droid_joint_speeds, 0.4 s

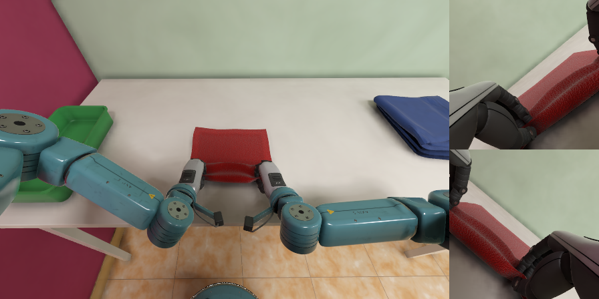R joints 60 41 -95 133 -16 -89 96, 451 -105 820, 43 9 -90, 90 0 43, 6, tips 16 40 122, 21 59 124, 5 64 124. L joints 90 23 -124 128 0 -96 125, 459 69 821, 42 -9 -90, -91 -1 -43, 3, tips 17 -41 122, 21 -58 124, 4 -61 125. Torso joints 242. Base. Head 0 50. Camera 172 0 1291, 64 0 -77, 0 -100 0

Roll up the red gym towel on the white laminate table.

[0.10, 0.01, 0.23, 0.13, 0.68, -0.10, -0.14, 1.00, 0.000, 0.006, 0.001, 0.001, -0.003, -0.001, 0.000, -0.003, 0.000, 0.15, 0.11, 0.20, 0.13, 0.55, 0.22, -0.12, 1.00, 0.000, 0.000, 0.000, 0.000, 0.000, 0.000, 0.000, 0.000, 0.000, 0.002, 0.000, 0.000, 0.000, 0.00, 0.00]
